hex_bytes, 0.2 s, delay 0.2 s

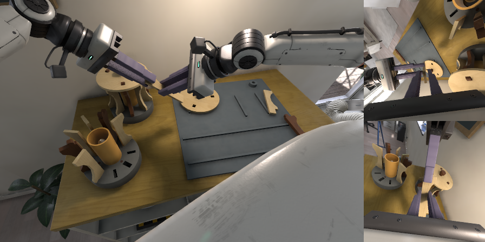R -55 327 406, -74 61 29, 8 -35 93, 21. L -98 291 399, 67 71 21, -73 61 30, 23. Base. Head -32 50. Camera 533, 0 77 64, 100 0 0

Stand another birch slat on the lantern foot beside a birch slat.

800800800800800800FFC800800800800800800D1F800800800800800
